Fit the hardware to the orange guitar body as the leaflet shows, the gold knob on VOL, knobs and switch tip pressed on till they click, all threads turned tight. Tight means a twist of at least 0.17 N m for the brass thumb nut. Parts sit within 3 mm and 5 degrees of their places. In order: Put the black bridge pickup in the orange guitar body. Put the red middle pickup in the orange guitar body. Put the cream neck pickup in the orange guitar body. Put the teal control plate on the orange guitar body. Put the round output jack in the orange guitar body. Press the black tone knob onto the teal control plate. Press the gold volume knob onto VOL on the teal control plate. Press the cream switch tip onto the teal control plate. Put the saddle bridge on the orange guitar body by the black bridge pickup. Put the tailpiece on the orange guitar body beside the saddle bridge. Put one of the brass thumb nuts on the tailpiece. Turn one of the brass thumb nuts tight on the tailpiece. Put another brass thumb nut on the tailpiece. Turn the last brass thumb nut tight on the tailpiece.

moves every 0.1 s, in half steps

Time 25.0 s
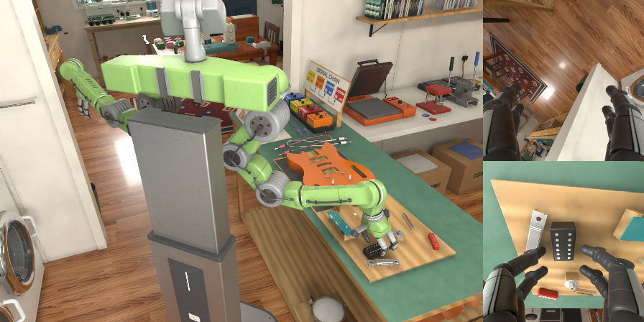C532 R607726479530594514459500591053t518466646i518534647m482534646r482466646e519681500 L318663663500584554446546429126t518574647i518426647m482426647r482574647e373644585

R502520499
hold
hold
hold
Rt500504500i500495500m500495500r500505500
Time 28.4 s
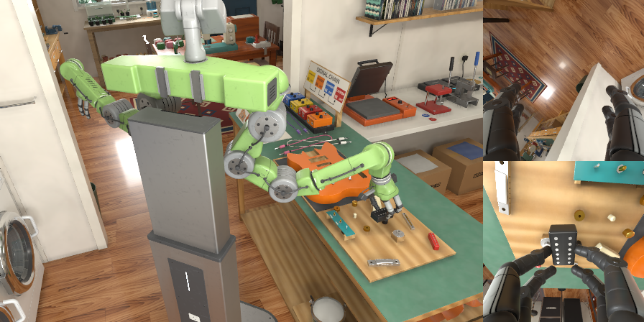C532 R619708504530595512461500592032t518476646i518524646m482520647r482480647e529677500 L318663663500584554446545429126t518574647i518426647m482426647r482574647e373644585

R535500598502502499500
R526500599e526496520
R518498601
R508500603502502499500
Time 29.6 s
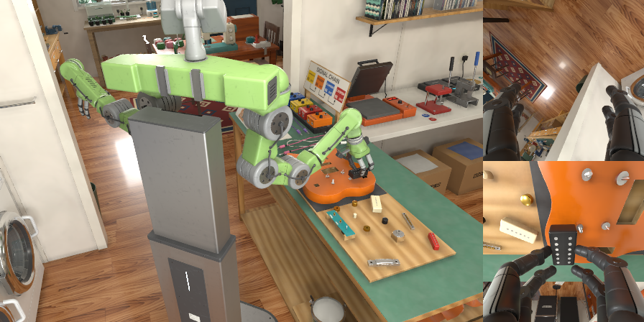C532 R614708567531594511465500594032t518476646i518524646m482520647r482480647e536677518 L318664663500584554446545429126t518574647i518426647m482426647r482574647e373643585

R432498573502502499500
R429500568
R430500563501502502500e480494517 Le500502500
R445506552
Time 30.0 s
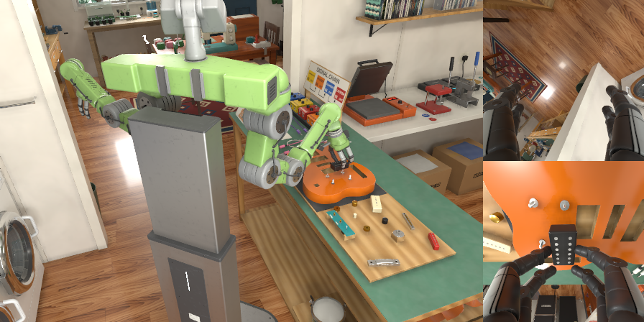C532 R597708585532594511467500594032t518476646i518524646m482520647r482480647e532677522 L318663663500584554446545429126t518574647i518426647m482426647r482574647e373644585

R464512538
R483518522
R496516512
R500512504
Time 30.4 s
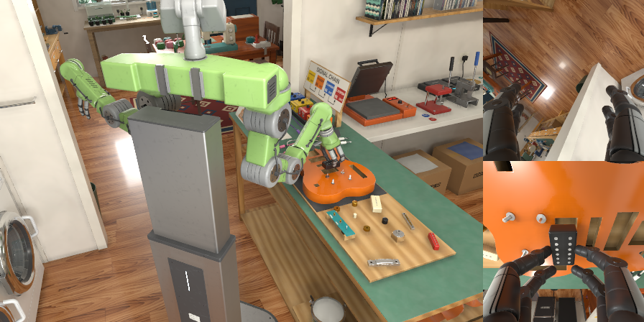C532 R592711591532594511467500594032t518476646i518524646m482520647r482480647e531677524 L318664663500584554446545429126t518574647i518426647m482426647r482574647e373644585

R500508500
hold
hold
hold
R501500497
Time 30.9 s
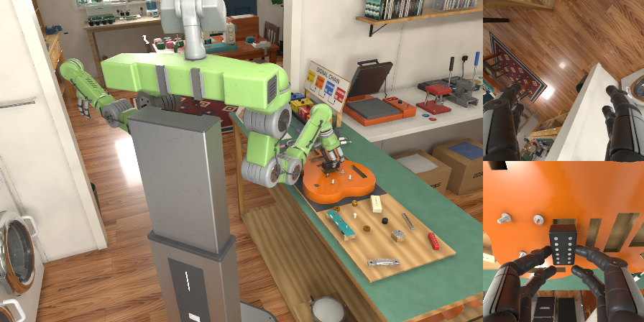C532 R592713592531594511467500594032t518476646i518524646m482520647r482480647e531678524 L318664663500584554446546429126t518574647i518426647m482426647r482574647e373644585

hold
hold
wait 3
R500496496
hold
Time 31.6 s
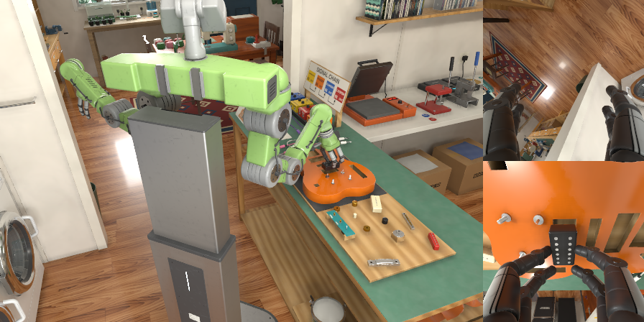C532 R592713592531594511467500594032t518476646i518524646m482520647r482480647e531678524 L318664663500584554446546429126t518574647i518426647m482426647r482574647e373644585

hold
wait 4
R501500497
R500504500
R500508500
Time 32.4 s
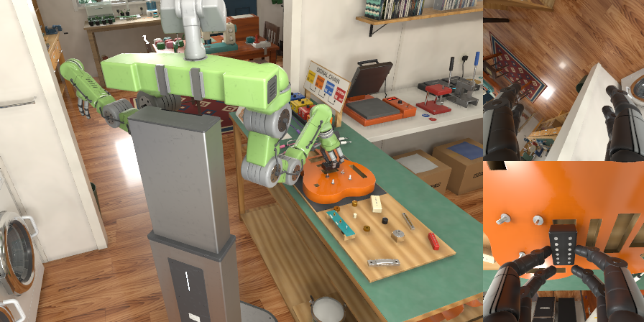C532 R592714592531594511467500594032t518476646i518524646m482520647r482480647e531678524 L318664663500584554446546429126t518574647i518426647m482426647r482574647e373644585

R500510500
R500510500
R502510499
R502510499
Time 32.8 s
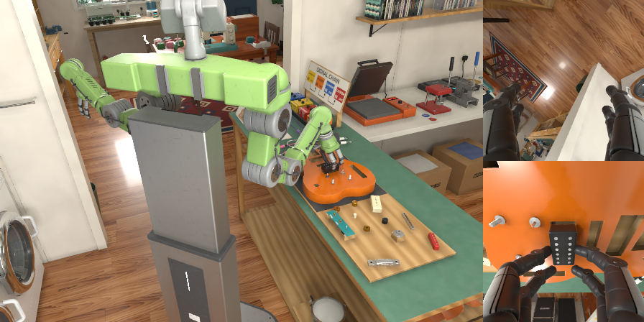C532 R592716593531594511467500594032t518476646i518524646m482520647r482480647e531679524 L318664663500584554446545429126t518574647i518426647m482426647r482574647e373644585

R501510497
R499510498
R501510497
R501510497
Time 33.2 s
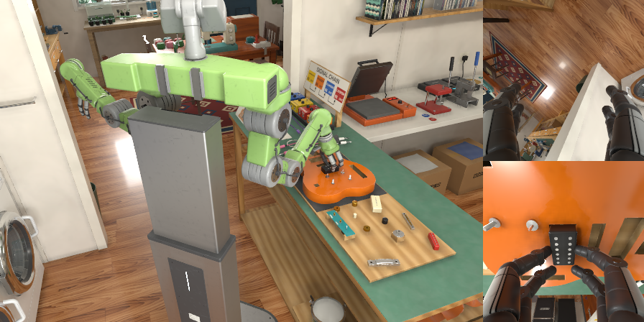C532 R592719593531594511467500594032t518476646i518524646m482520647r482480647e530680524 L318664663500584554446546429126t518574647i518426647m482426647r482574647e373644585

R501510497
R501508497
R501504497
hold
hold
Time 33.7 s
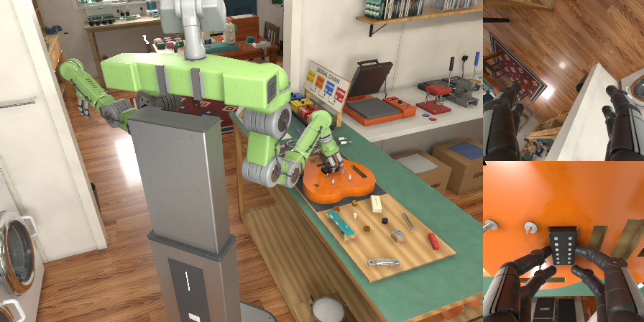C532 R592720593531594511467500594032t518476646i518524646m482520647r482480647e530680524 L318664663500584554446546429126t518574647i518426647m482426647r482574647e373644585

Rt500511497i500483495m500482493r500518493
Rt500503499i500495499m500495498r500505498
Rt500499500i500501500m500501500r500499500
Rt500499500i500501500m500502500r500498500
Rt500498500i500502500m500503500r500497500
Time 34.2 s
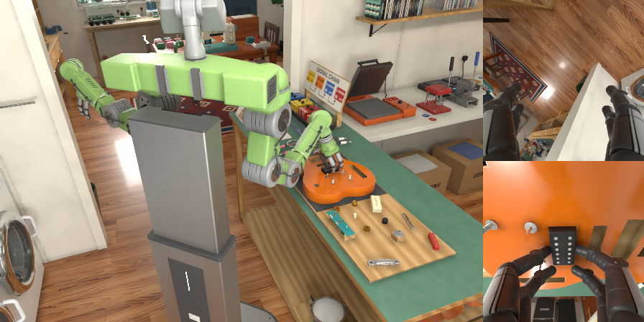C532 R592720593531594511467500594035t518475646i518526646m482521647r482480647e530680524 L318664663500584554446546429126t518574647i518426647m482426647r482574647e373644585

Rt500498500i500502500m500503500r500497500
Rt500494500i500506500m500508500r500493500
Rt500493501i500508501m500508500r500492500
R501502497t500493501i500508501
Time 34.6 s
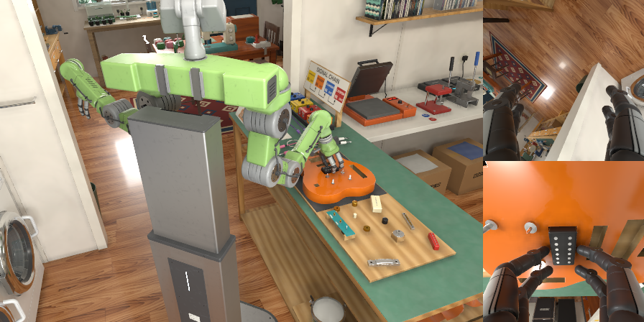C532 R592720593531594511467500594044t518470646i518530646m482528647r482473647e530680524 L318664663500584554446546429126t518574647i518426647m482426647r482574647e373644585

Rt500494501i500507501
Ri500506501
hold
Rt500501499i500499500m500498499r500502499
Rt500507499i500492499m500492498r500508498
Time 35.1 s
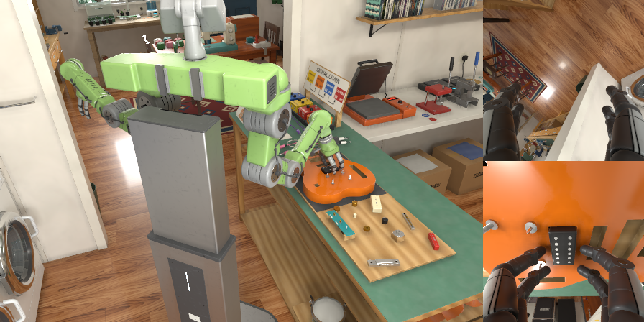C532 R592720593531594511467500594052t518466647i518534646m482530647r482470647e530680524 L318664663500584554446546429126t518574647i518426647m482426647r482574647e373644585

Rt500512497i500485497m500485496r500515496
Rt500514497i500480495m500483495r500518495
Rt500497502i500503502m500508502r500492502
Rt500494503i500507503
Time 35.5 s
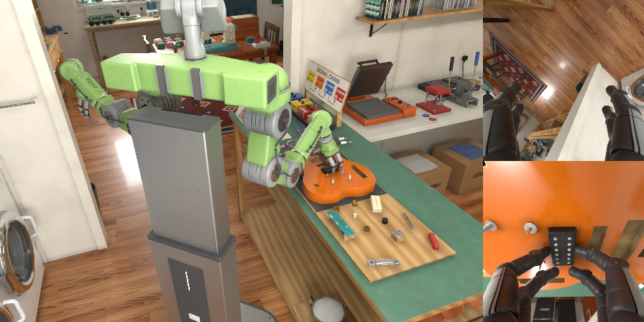C532 R592720593531594511467500594034t518474645i518524644m482515643r482485643e530680524 L318664663500584554446545429126t518574647i518426647m482426647r482574647e373644585

Rt500493502i500508502
Ri500507502
Rt500496500i500506501
Ri500506501
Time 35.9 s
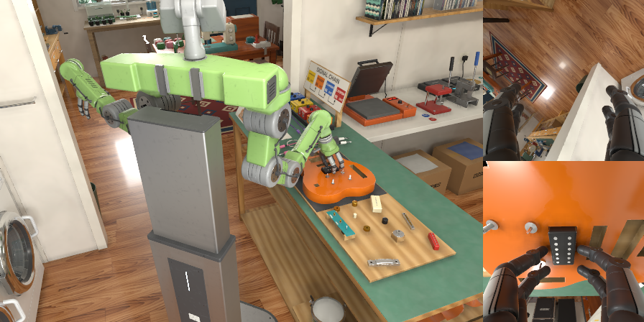C532 R592720593531594511467500594045t518468647i518529647m482530647r482470647e530680524 L318664663500584554446546429126t518574647i518426647m482426647r482574647e373644585

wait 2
Rt501500500
Rt500501500
Rt500501500i500505501
Rt500502500i500505501
hold
R501500497t500504500i500499501m500496500r500504500
R501490497t500506500i500496500m500495500r500505500
R504476495501500497500t500506500i500495500m500495500r500505500
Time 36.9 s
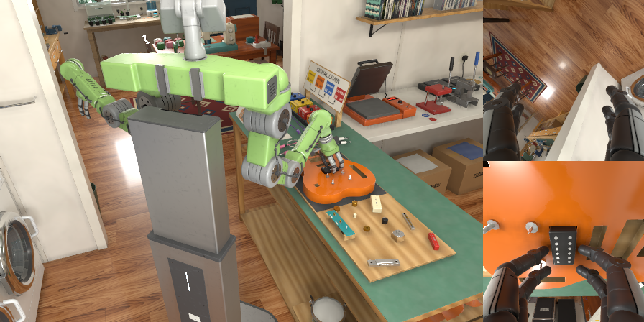C532 R592719593531594511467500594043t519471647i518530647m482528647r482472647e530680524 L318664663500584554446545429126t518574647i518426647m482426647r482574647e373644585

R520466483501496497500t500505500i500494500m500496500r500504500
R537466464503492498500t500507498i500489497m500490497r500510497
R555474444503488498500t500501500i500498500m500499500r500501500
R567484430501484497500t500499500
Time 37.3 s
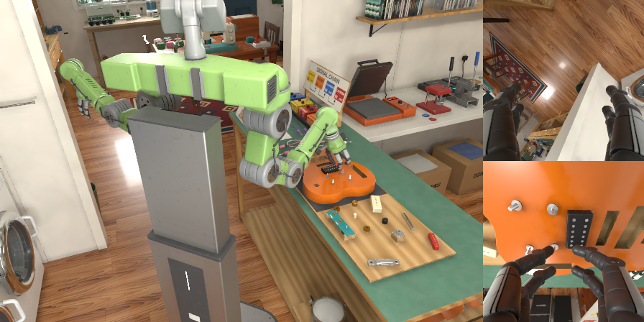C532 R599712586532593515461499592027t519478646i518521646m482520645r482480645e532679521 L318664663500584554446546429126t518574647i518426647m482426647r482574647e373644585

R570494421500480496500i500503501
R567498418500476496500
R561500415498474497500
R557500412496474498500
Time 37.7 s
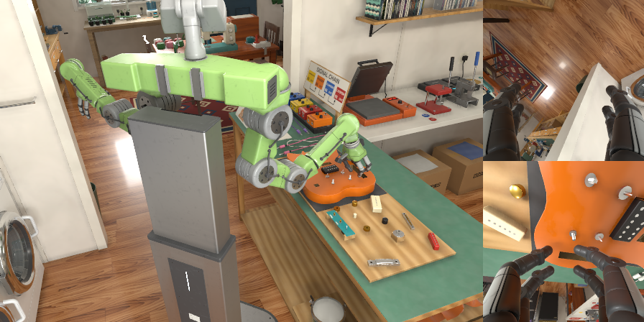C532 R613712569531593520446500584032t519476646i518524647m482524647r482476647e534679515 L318663663500584554446546429126t518574647i518426647m482426647r482574647e373644585

R556500411496472498500
R554500407496472498500
R551500407496470498500
R549500406495468499500
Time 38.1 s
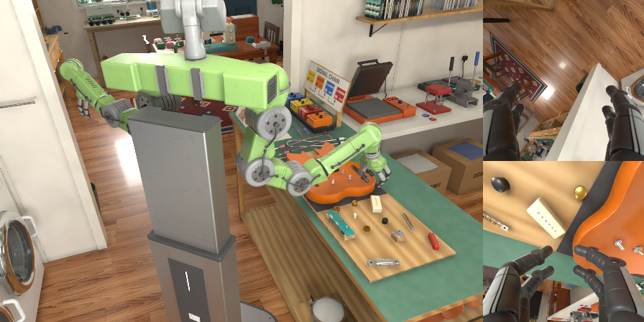C532 R625712550528593525428503570032t519476646i518524647m482524647r482476647e539678510 L318664663500584554446546429126t518574647i518426647m482426647r482574647e373644585

R548500404495468499500
R549500406495468499500
R549500406495468499500
R548500404496468500500
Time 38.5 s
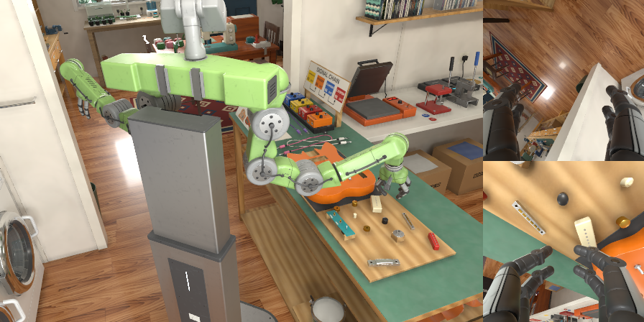C532 R635712530522594528414505550032t519476646i518524647m482524647r482476647e548674505 L318664663500584554446546429126t518574647i518426647m482426647r482574647e373644585

R548500404497468502500
R549500406497470502500
R551500407498472501500
R551504409499474503500
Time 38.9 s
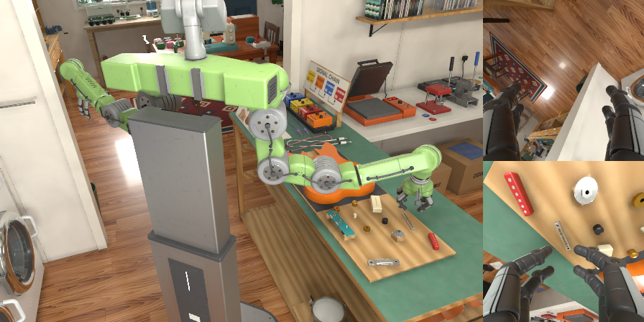C532 R646712509513594531404504529032t519476646i518524647m482524647r482476647e562666497 L318663663500584554446546429126t518574647i518426647m482426647r482574647e373644585

R550510412500478504500
R548516420500482504500e569446459 Le500502500
R537522441501486502500e552460467
R523526461500492500500e534476480
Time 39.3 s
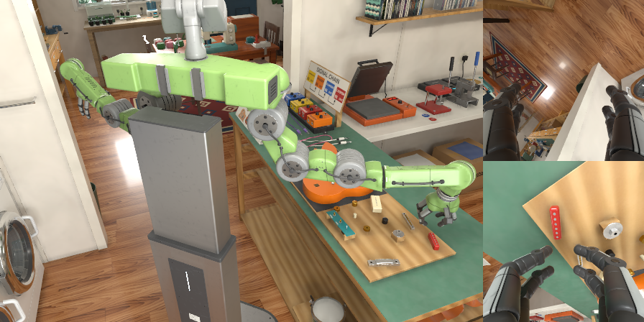C532 R656715493505594533401500514032t519476646i518524647m482524647r482476647e577656488 L318663663500584554446546430126t518574647i518426647m482426647r482574647e373644585

R511524479500496500500e517490490
R505516492e508498498
R501514497499498498500e502504499
R501510497e502506499 Le500498500
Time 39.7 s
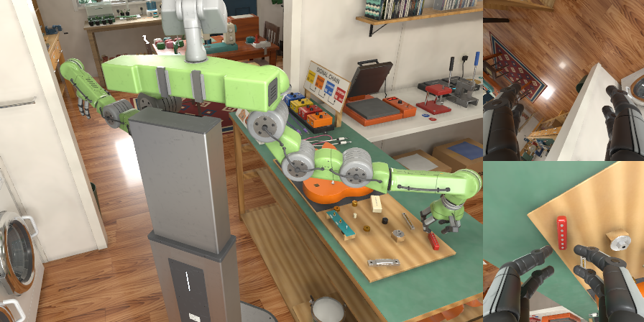C532 R658720490504594533401500511032t519476646i518524647m482524647r482476647e580654486 L318663663500584554446545429126t518574647i518426647m482426647r482574647e372644586

hold
hold
R499500498500500500500
hold
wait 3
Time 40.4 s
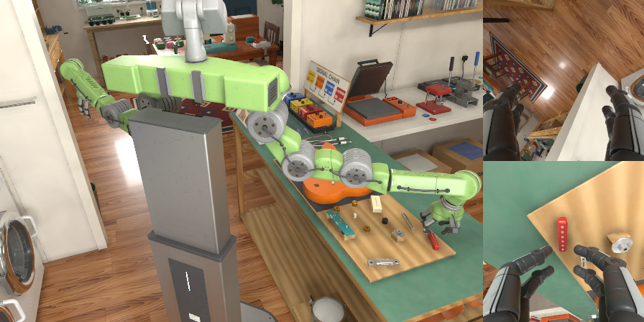C532 R658721490504594533401500511032t519476646i518524647m482524647r482476647e580655486 L318663663500584554446545429126t518574647i518426647m482426647r482574647e373644586

hold
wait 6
R500518500
R500536500
R501538497
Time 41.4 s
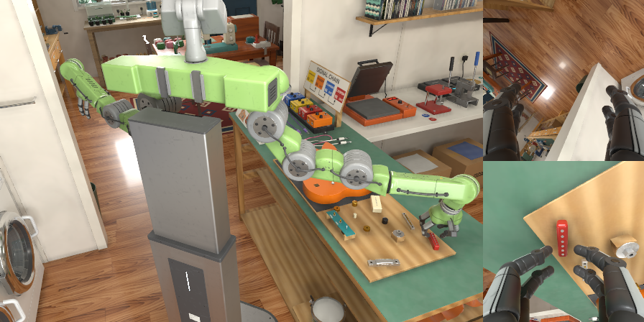C532 R658726491503594533401500511032t519476646i518524647m482524647r482476647e581656486 L318663663500584554446546429126t518574647i518426647m482426647r482574647e373644586

R501532497
R499518498
hold
hold
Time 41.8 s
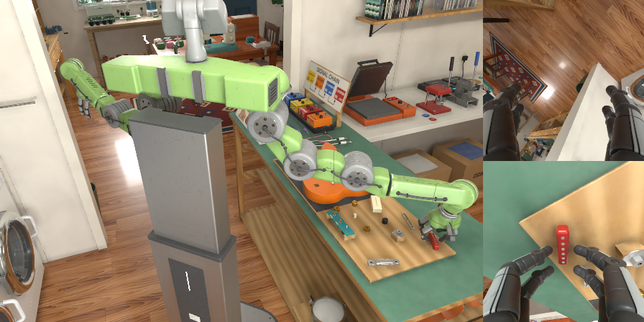C532 R658729491504594533401500511032t519476646i518524647m482524647r482476647e581657486 L318663663500584554446545429126t518574647i518426647m482426647r482574647e373644586

Rt500503500i500497500m500497500r500503500
Rt500505500i500495500m500495500r500505500
Ri500495500m500495500r500505500
Rt500505500i500495500m500495500r500505500
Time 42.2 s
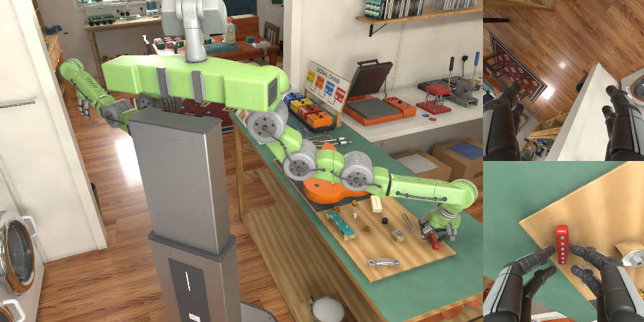C532 R658729491504594533401500511023t519481646i518519647m482519647r482481647e581657486 L318663663500584554446545429126t518574647i518426647m482426647r482574647e373644586

Rt500505500i500495500m500495500r500505500
Rt500505500i500495500m500495500r500505500
Rt500505500i500495500m500495500r500505500
Rt500499500i500499500m500495500r500505500
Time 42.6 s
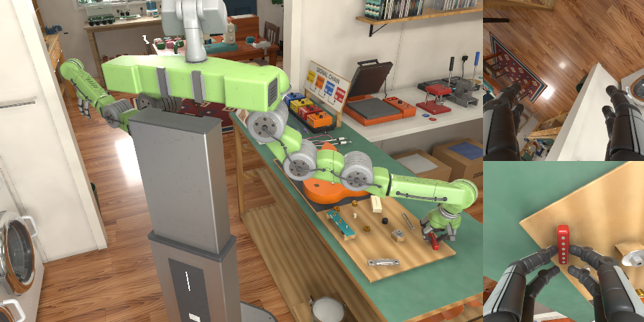C532 R658729490504594533401500511015t519485647i518516647m482513647r482487647e581657486 L318663663500584554446545429126t518574647i518426647m482426647r482574647e373644586

Rt500499500m500495500r500505500
Ri500500499m500495500r500505500
Rm500495500r500505500
Rt500503499i500496499m500497499r500503499
Rt500508497i500488496m500490495r500510495
Rt500512495i500482493m500483491r500517491
Rt500513494i500481492m500481490r500519490
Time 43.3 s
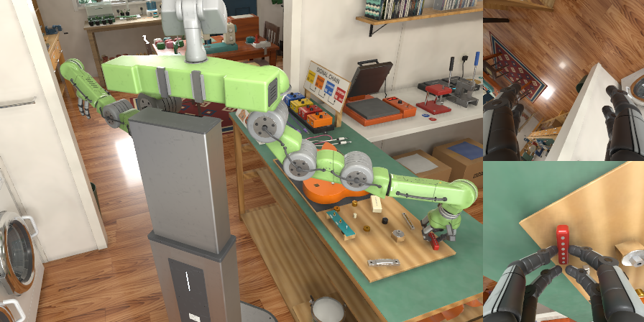C532 R658729491504594533401500511013t519486646i518514646m482510647r482490647e581657486 L318663663500584554446545429126t518574647i518426647m482426647r482574647e373644586

hold
hold
R501488497t500512495
R499474498
R498452504500504500500e491502505 Le500498500
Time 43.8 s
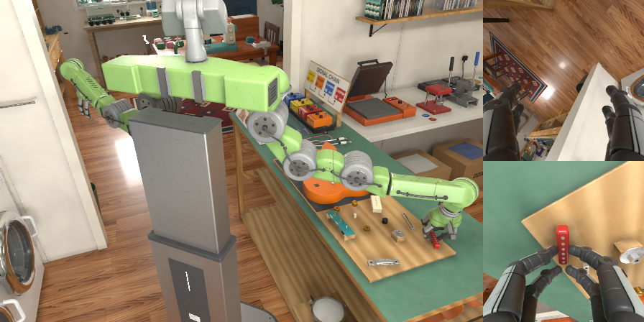C532 R658727490504594533401500511013t519486646i518514646m482510647r482490647e581657486 L318663663500584554446545429126t518574647i518426647m482426647r482574647e373644586

R493434511498506501500e483502510
R479426531498510501500
R467428554498514501500
R455448573499518503500
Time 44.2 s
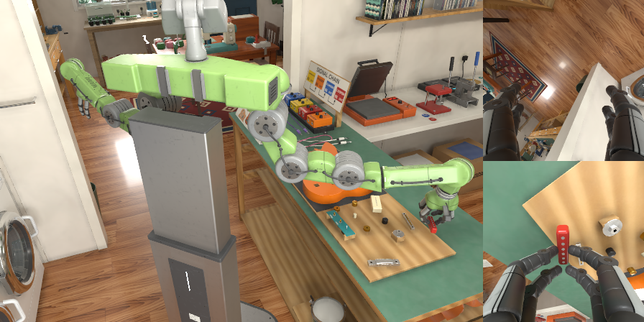C532 R654712497507595531402501519013t519486646i518514646m482510647r482490647e574659491 L318663663499584554446545429126t518574647i518426647m482426647r482574647e373644585

R447468587498520504500
R443488592498522504500
R444496594499524503500
R445500591499526503500
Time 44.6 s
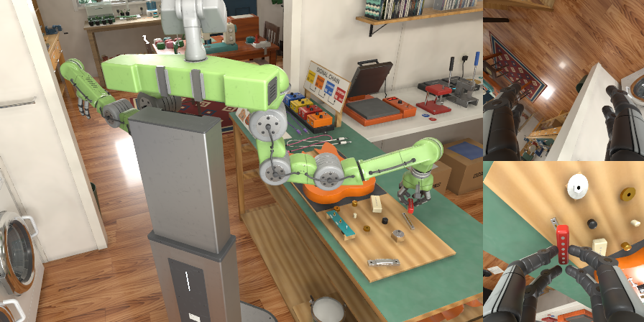C532 R644708514510595528406500533013t519486646i518514646m482510647r482490647e561667500 L318663663499584554446545429126t518574647i518426647m482426647r482574647e373644585

R443500592499528503500
R443502592499528503500
R443502592499528503500
R445500591501530502500
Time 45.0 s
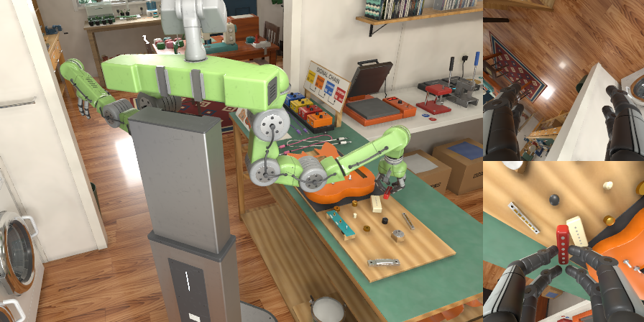C532 R630708537516596524416500555013t519486646i518514646m482510647r482490647e549673508 L318663663500584554446545429126t518574647i518426647m482426647r482574647e373644585

R445500591500530500500
R444500589500528500500
R444500589503528501500
R444500589503530501500
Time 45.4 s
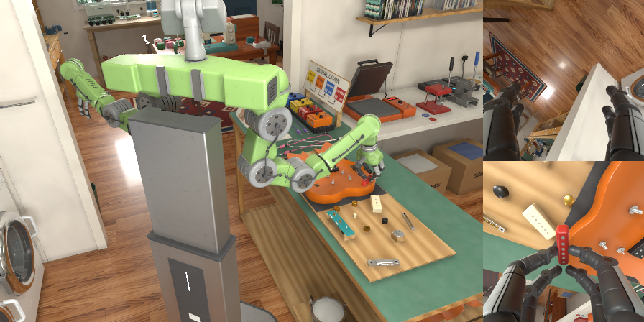C532 R618708557522596519431501572013t519486646i518514646m482510647r482490647e540677513 L318664663500584554446545429126t518574647i518426647m482426647r482574647e373644585

R444500589502528499500
R444500589502526499500
R444498589503526498500
R444498589503524498500
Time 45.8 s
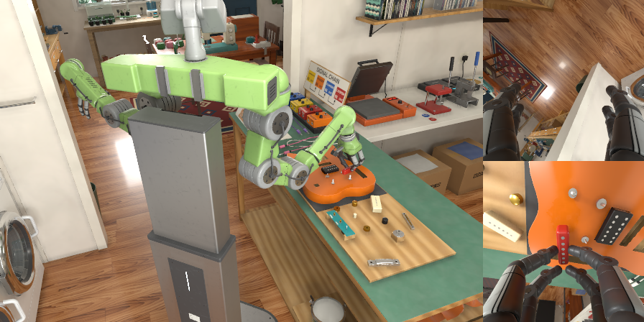C532 R605708577527595515447501585013t519486646i518514646m482510647r482490647e536679520 L318664663500584554446545429126t518574647i518426647m482426647r482574647e373644585

R446500588503522498500e491494540
R444502587503520498500e492492542
R447504583504518500500e491492543
R457508568504514500500
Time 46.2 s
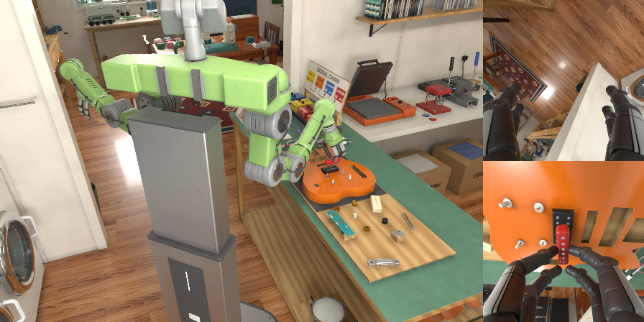C532 R593709597530595512462501592013t519486646i518514646m482510647r482490647e534678529 L318664663500584554446545429126t518574647i518426647m482426647r482574647e373644585

R469510549502508499500
R480514528502504499500
R489512516503504501500
R494510506
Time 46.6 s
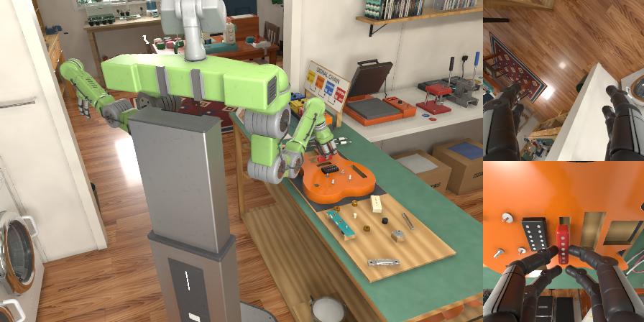C532 R588712605532594511467500594013t519486646i518514646m482510647r482490647e533678534 L318664663500584554446545429126t518574647i518426647m482426647r482574647e373644585

R498508501
R499504498
R501500497
hold
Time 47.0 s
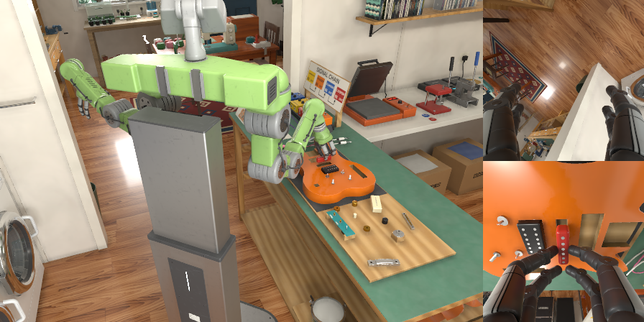C532 R587713606531594511467500594013t519486646i518514646m482510647r482490647e533678534 L318664663500584554446546429126t518574647i518426647m482426647r482574647e373644585

hold
hold
hold
hold
hold
hold
R502498496
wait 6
R501502497
R501506497
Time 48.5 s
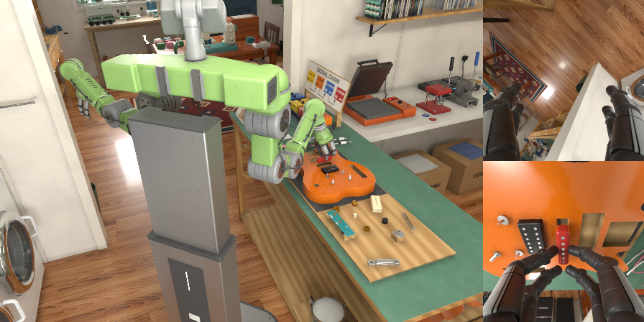C532 R587713605531594511467500594013t519486646i518514646m482510647r482490647e533678534 L318664663500584554446546429126t518574647i518426647m482426647r482574647e373644585

R501510497
R501510497
R501510497502500499500
R501510497
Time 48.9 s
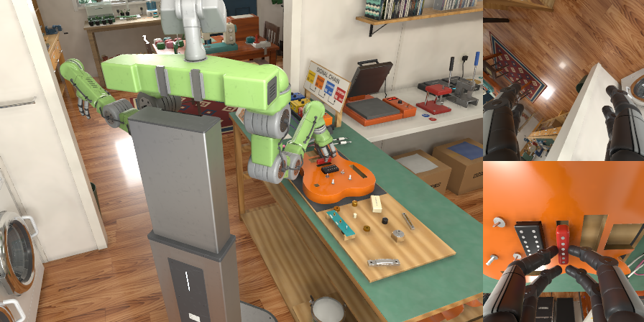C532 R587715605532594512467500594013t519486646i518514646m482510647r482490647e532679533 L318663663500584554446545429126t518574647i518426647m482426647r482574647e373644585

R500510496
R500510496
R501510497
R501510497
